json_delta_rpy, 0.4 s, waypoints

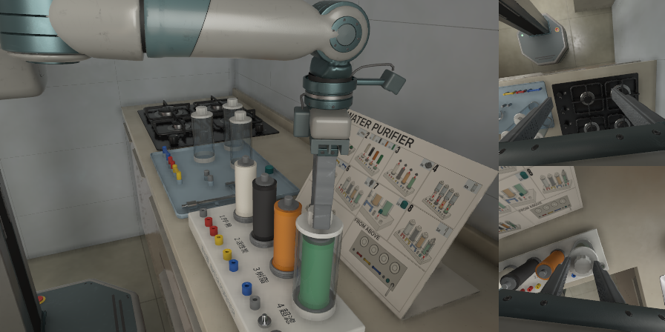R 531 -744 230, 1 1 -100, -47 -88 -1, 49. L 381 413 452, 0 0 -100, 0 100 0, 128. Base. Camera 239 -1180 532, 34 85 -40, 93 -38 -1

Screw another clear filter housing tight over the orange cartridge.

{"right": {"position": {"x": 4.8, "y": 27.3, "z": 52.4}, "rotation": {"roll": -0.2, "pitch": 0.1, "yaw": 5.7}, "grip": 0.42}, "left": {"position": {"x": -0.1, "y": 0.0, "z": 0.1}, "rotation": {"roll": 0.0, "pitch": -0.1, "yaw": 0.0}}, "base": {"forward": 0.1, "left": 0.0, "turn_left": 0.0}}
